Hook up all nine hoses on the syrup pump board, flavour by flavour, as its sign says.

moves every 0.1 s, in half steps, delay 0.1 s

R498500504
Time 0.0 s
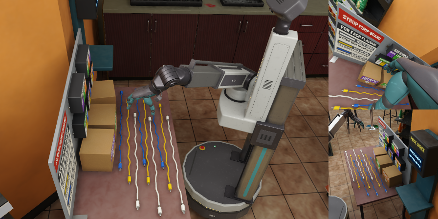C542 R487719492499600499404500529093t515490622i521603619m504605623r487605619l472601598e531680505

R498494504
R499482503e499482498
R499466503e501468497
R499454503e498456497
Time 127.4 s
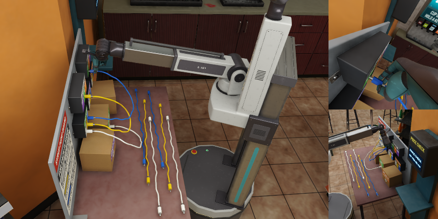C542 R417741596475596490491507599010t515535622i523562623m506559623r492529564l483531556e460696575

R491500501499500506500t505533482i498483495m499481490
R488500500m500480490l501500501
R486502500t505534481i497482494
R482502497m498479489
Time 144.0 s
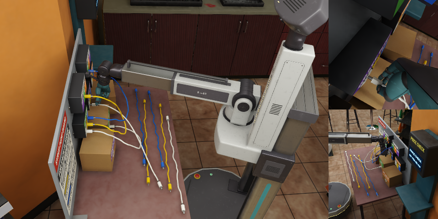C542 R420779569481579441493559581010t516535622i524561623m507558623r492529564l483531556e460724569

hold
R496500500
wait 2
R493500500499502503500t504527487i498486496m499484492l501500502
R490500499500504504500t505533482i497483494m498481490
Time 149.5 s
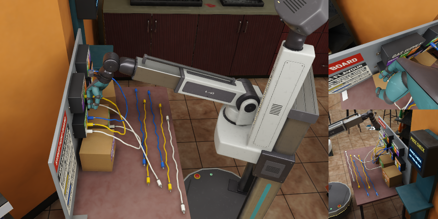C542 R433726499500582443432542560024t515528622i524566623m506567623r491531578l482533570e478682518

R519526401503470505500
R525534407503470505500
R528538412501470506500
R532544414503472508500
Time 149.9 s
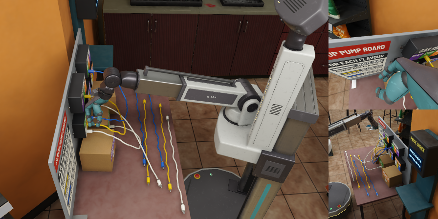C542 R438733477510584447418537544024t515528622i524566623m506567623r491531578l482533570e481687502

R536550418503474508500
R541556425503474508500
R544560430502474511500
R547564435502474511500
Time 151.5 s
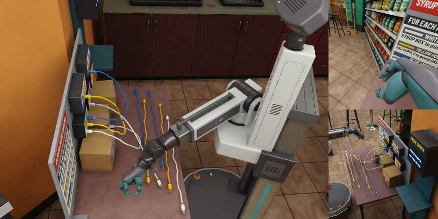C542 R482791431506592461402499482024t515528622i524566623m506567623r491531578l482533570e526743473

hold
hold
R498500504
hold
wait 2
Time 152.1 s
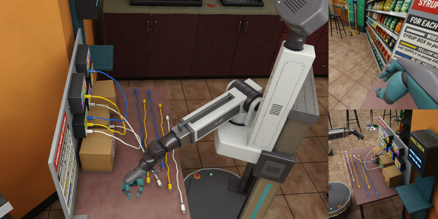C542 R483792431506592460402499481024t515528622i524566623m506567623r491531578l482533570e527743473

R498498504
hold
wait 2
B501497500
B503488500
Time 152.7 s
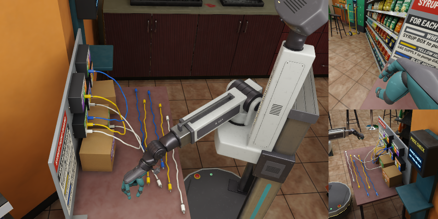C542 R483792431506592461402499481024t515528622i524566623m506567623r491531578l482533570e526743474

B505476500
R500498507498500501500 B508463500
B511453499
B512446499
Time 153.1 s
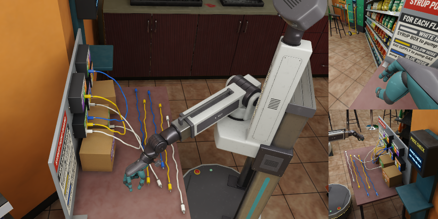C542 R484792444506592460402498481024t515528622i524566623m506567623r491531578l482533570e528743484

B513442500
B514440500
B514441499
B512445499
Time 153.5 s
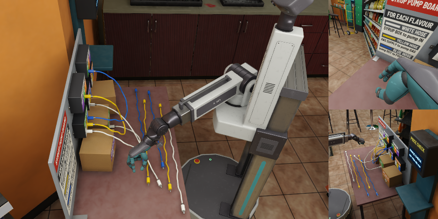C542 R485792471506592460402498481024t515528622i524566623m506567623r491531578l482533570e529743510

B511452500
B509462500
R497500499 B506473500
B503485500
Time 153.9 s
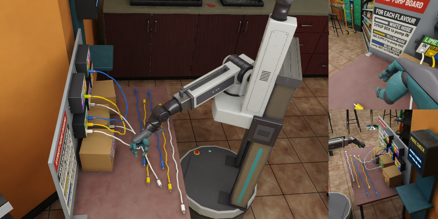C542 R486791492506591460402498482024t515528622i524566623m506567623r491531578l482533570e531743534

hold
hold
hold
hold
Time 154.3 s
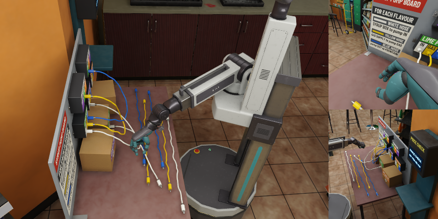C542 R486792492506592460402498482024t515528622i524566623m506567623r491531578l482533570e531743535

hold
R507510500499498503500
R518524496499494506500
R536542489499490510500
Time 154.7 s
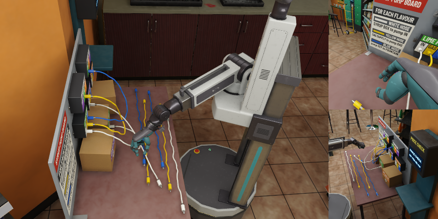C542 R488794492505592460402496479024t515528622i524566623m506567623r491531578l482533570e533746535

R550560485500486514500
R560570484499484517500
R562574485499484517500
R560572486502486511500
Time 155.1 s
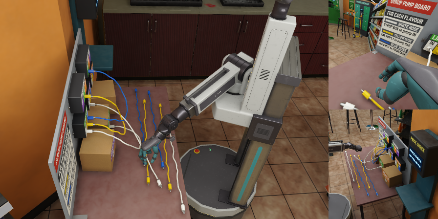C542 R499807488499592460406486470024t515528622i524566623m506567623r491531578l482533570e542756535

R554566488504488502500
R537550491504492495500
R520532495
R508516497501498497500
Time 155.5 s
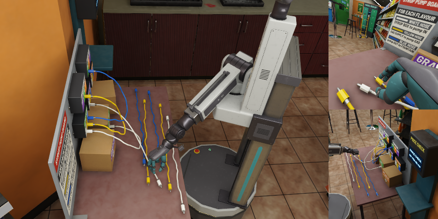C542 R509821486500593462408485463024t515528622i524566623m506567623r491531578l482533570e550768533

hold
hold
hold
hold
R504504491502500499500
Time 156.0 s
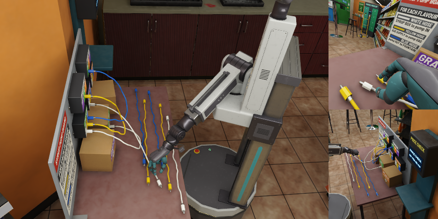C542 R510821485501593462409485462024t515528622i524566623m506567623r491531578l482533570e550769533

R508510479
R507512481
R503506493
R500500500
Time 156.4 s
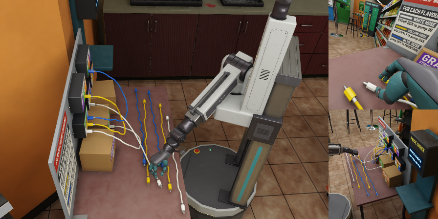C542 R511824482501593463408486462024t515528622i524566623m506567623r491531578l482533570e551771530

hold
hold
R498500504
R495500508500502500500 B500500503
R489500512500504500500 B500500506
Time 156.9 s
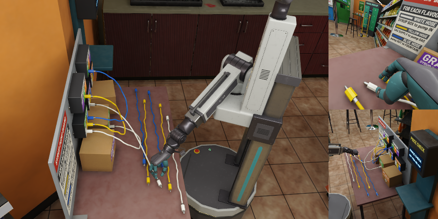C542 R511824482501593463408486462024t515528622i524566623m506567623r491531578l482533570e551771530

R484498517500504500500 B500500509
R482498521500504500500 B500500511
R478498525500506500500 B500500514
R476500529500506500500 B500500516
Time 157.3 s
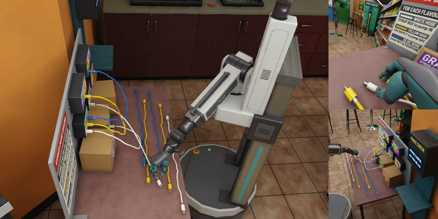C542 R511823482501593463408486463024t515528622i524566623m506567623r491531578l482533570e551771529

R473500533500508500500 B500500518
R470500535500508500500 B500500519
R467498537500508500500 B500500521
R466498540500510500500 B500500522
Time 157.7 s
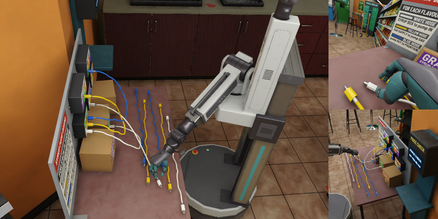C542 R511824482501593463408486462024t515528622i524566623m506567623r491531578l482533570e551771530

R466500540500510500500 B500500523
R468500539500510500500 B500500523
R466500540500510500500 B500500522
R468500539500508500500 B500500521
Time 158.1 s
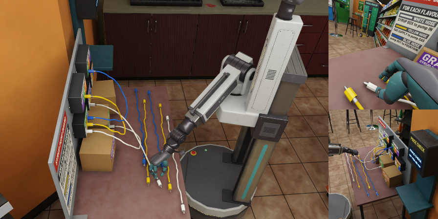C542 R511823482501593463408486463024t515528622i524566623m506567623r491531578l482533570e551771529

R468500536500508500500 B500500521
R471498532500508500500 B500500519
R474498530500508500500 B500500517
R477500528500506500500 B500500515
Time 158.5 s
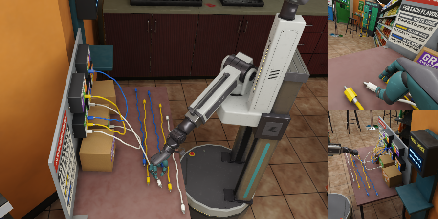C542 R511823482501593463408486463024t515528622i524566623m506567623r491531578l482533570e551770529

R482500523500504500500 B500500513
R483500518501504502500 B500500511
R487500513 B500500508
R492500510500502500500 B500500504
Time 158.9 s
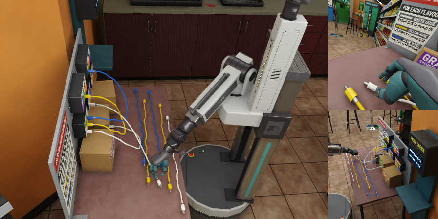C542 R511823482501593463408486463024t515528622i524566623m506567623r491531578l482533570e551770529

hold
hold
R498502501
R501510494
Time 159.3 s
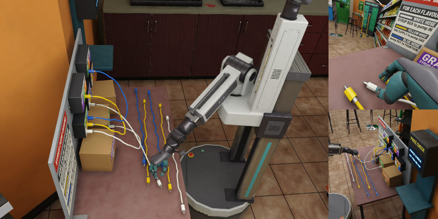C542 R511824482501593463408486463024t515528622i524566623m506567623r491531578l482533570e551771529

R504520488
R504528491
R501530497
R499526503
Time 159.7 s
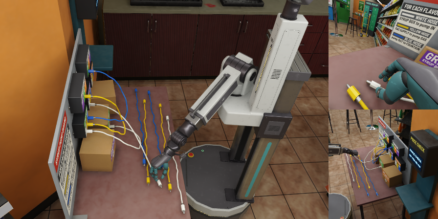C542 R512829480501593463408486463024t515528622i524566623m506567623r491531578l482533570e551776527

R500522504
R499512503
hold
hold
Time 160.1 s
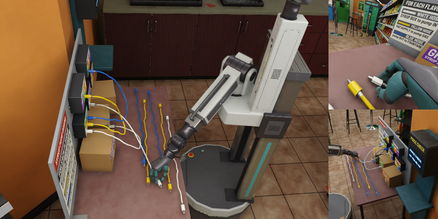C542 R513832480501593463408486463023t515529622i524566623m506567623r491531578l482533570e551778527

Rt500502500i500493499m500497500
Rt500504501i500492499m500495500
Rm500495500
Rt499503501i500498500m500495500
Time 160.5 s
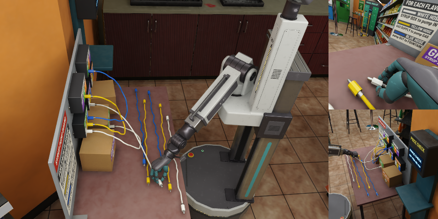C542 R513832480501593463408486463015t516532622i524561622m506563623r491531578l482533570e551778527

Rt499498500i500501500m500495500
Rm500495500
Rm500495500
Rt499502500i499499500m500499500
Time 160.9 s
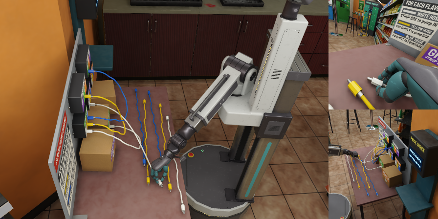C542 R512832480501593463408486463014t516531622i524562623m506559623r491531578l482533570e551778527

Rt500509498i499495499m500497498r500500498l501499499
Rt501516495i499492498m500494496r500499496l501499496
Rt501519493i499491498m499491495l502499496
Rr500499496l502499496
Ri498490497m499491496r500499496l502500496
